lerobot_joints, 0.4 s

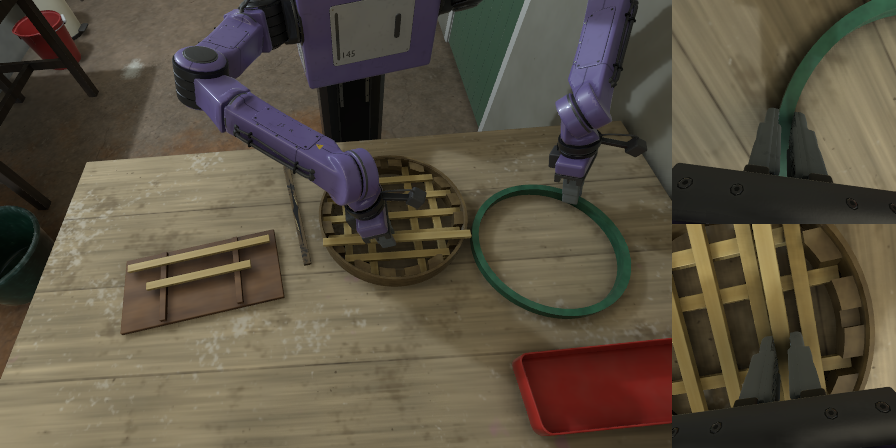R joints 106 32 70 78 95 80 -61, 600 -107 50, 7 32 -95, 98 -20 0, 15. L joints 129 40 37 94 77 72 64, 593 311 24, 26 23 -94, 64 -77 0, 13. Torso joints 564. Camera 941 -254 702, -52 7 -85, 24 97 -6
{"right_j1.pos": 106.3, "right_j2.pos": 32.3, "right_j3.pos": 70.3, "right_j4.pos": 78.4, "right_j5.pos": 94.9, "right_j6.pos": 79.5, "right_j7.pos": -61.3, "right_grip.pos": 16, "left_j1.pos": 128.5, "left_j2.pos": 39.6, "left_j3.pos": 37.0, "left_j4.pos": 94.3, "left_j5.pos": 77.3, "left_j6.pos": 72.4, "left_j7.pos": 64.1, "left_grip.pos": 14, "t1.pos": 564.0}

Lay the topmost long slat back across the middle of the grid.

{"right_j1.pos": 111.2, "right_j2.pos": 35.0, "right_j3.pos": 68.8, "right_j4.pos": 90.0, "right_j5.pos": 88.3, "right_j6.pos": 74.2, "right_j7.pos": -26.6, "right_grip.pos": 0, "left_j1.pos": 128.4, "left_j2.pos": 39.9, "left_j3.pos": 37.1, "left_j4.pos": 94.3, "left_j5.pos": 77.3, "left_j6.pos": 72.0, "left_j7.pos": 64.2, "left_grip.pos": 0, "t1.pos": 563.9}
